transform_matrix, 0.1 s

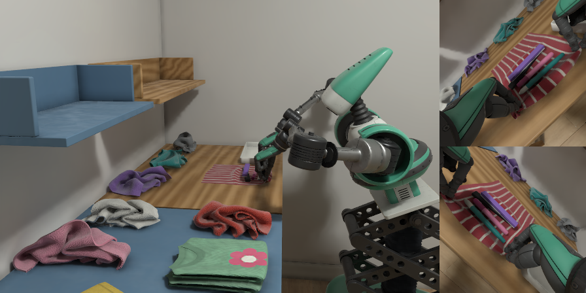R 497 -186 27, 0 0 -100, 98 20 0, 0, tips 15 38 125, 25 47 125, 5 48 125, -10 42 56, -22 42 51. L 497 20 28, 0 0 -100, -98 21 0, 0, tips 17 -44 125, 25 -48 125, 8 -46 125, -10 -43 56, -22 -42 51. Base. Camera 437 1544 511, 15 -96 -23, -99 -15 0
right matrix: -0.200 0.980 0.002 0.497 0.980 0.200 0.002 -0.186 0.001 0.002 -1.000 0.027; gripper: 0.000; thumb: 0.015 0.038 0.125; index: 0.025 0.047 0.125; middle: 0.005 0.048 0.125; ring: -0.010 0.042 0.056; little: -0.022 0.042 0.051
left matrix: -0.205 -0.979 -0.002 0.497 -0.979 0.205 0.001 0.020 -0.001 0.002 -1.000 0.028; gripper: 0.000; thumb: 0.017 -0.044 0.125; index: 0.025 -0.048 0.125; middle: 0.008 -0.046 0.125; ring: -0.010 -0.043 0.056; little: -0.022 -0.042 0.051
base: 0.000 0.000 0.000

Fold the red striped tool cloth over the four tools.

right matrix: -0.200 0.980 0.001 0.498 0.980 0.200 0.001 -0.186 0.001 0.001 -1.000 0.038; thumb: 0.018 0.062 0.115; index: 0.020 0.037 0.120; middle: 0.005 0.038 0.120; ring: -0.011 0.042 0.056; little: -0.021 0.041 0.052
left matrix: -0.205 -0.979 -0.003 0.500 -0.979 0.205 0.002 0.020 -0.001 0.003 -1.000 0.038; thumb: 0.018 -0.068 0.115; index: 0.020 -0.037 0.120; middle: 0.004 -0.037 0.119; ring: -0.010 -0.043 0.055; little: -0.021 -0.041 0.052
